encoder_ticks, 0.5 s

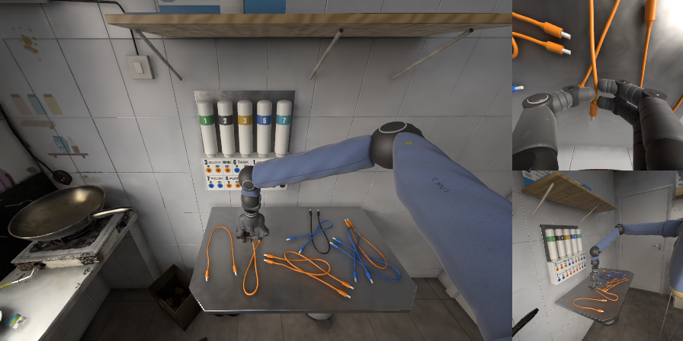R joints 96 8 -115 96 -65 -2 80, 730 106 53, 9 1 -100, -14 99 0, 1, tips 0 -15 159, 15 8 161, -15 9 160. Torso joints 719. Base. Head 7 31. Camera 148 9 778, 85 11 -52, 13 -99 0
3139,2143,742,3144,1310,2021,2953,1,0,-15,159,15,8,161,-15,9,160,719,0,0,2048,2133,2398

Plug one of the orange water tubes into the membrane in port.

3216,2176,790,3222,1261,2077,2992,0,0,-12,157,15,6,159,-15,7,159,719,0,0,2048,2132,2399
